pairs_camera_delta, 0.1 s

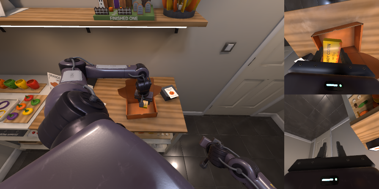R 385 276 617, 38 15 91, -79 -47 40, 32. L 16 54 751, 5 50 86, -97 -17 16, 54. Base. Head 48 50. Camera 784, 0 -64 -77

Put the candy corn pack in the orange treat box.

R: position x=+0 y=+0 z=+0 rotation rx=+0.0 ry=+0.0 rz=-0.1 | L: position x=+32 y=+13 z=+25 rotation rx=-1.1 ry=-5.9 rz=-6.5 grip=-4 | base forward=+0 left=+0 turn_left=+0.0
